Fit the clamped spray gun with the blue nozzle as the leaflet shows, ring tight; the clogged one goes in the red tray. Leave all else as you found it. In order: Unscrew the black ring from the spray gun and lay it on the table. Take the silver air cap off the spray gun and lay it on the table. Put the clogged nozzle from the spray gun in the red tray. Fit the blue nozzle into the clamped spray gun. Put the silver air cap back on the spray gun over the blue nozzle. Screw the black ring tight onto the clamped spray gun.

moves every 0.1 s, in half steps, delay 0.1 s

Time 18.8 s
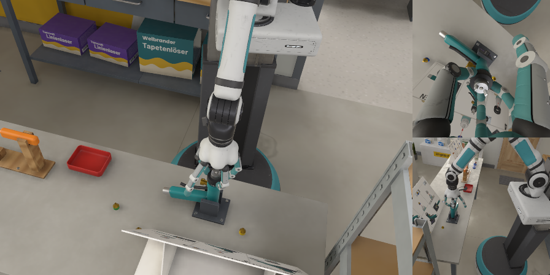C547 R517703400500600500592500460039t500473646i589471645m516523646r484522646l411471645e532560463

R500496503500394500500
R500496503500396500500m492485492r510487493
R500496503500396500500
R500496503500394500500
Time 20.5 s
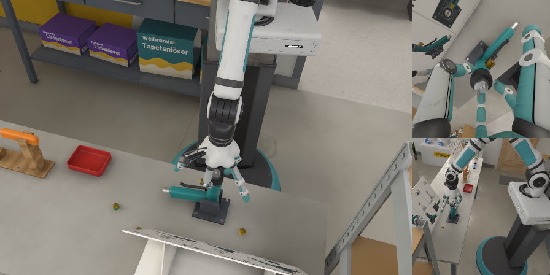C547 R518703401500600500549500587055t500465646i606466635m521529646r479529646l394466635e532560463

R498498501500580500500i505498496l495498496
R498498501500596500500
R500498503500604500500
R500498503500606500500
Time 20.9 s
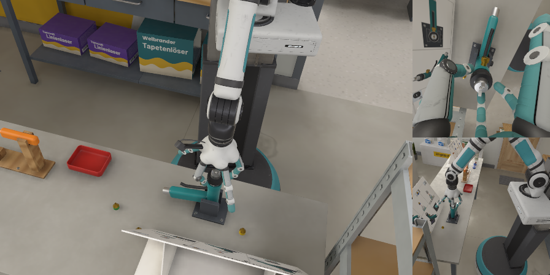C547 R517702400500600500591500542055t500465646i613463629m521529646r479529646l387463629e532560463

R498498501498604501500
R498498501498604501500
R500498503500604500500
R500498503499604498500
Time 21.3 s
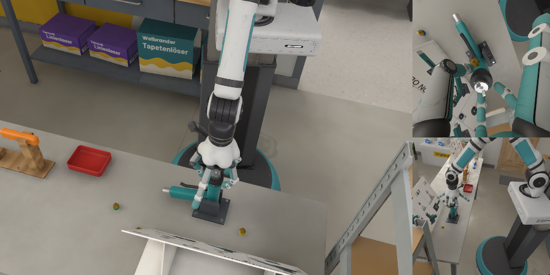C547 R517702401499600500597501474055t500465646i612463630m521529646r479529646l388463630e532560463

R498500501500604500500
R498500501500606500500
R498498501500606500500
R500498503500604500500
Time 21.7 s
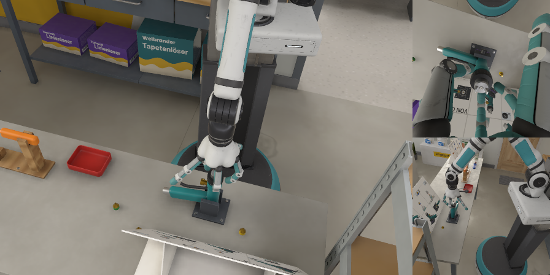C547 R517703401500600500540500408055t500465646i612463630m521529646r479529646l388463630e532560463

R500498503500604500500
R500498503500604500500
R498498501500604500500
R498498501497604500500
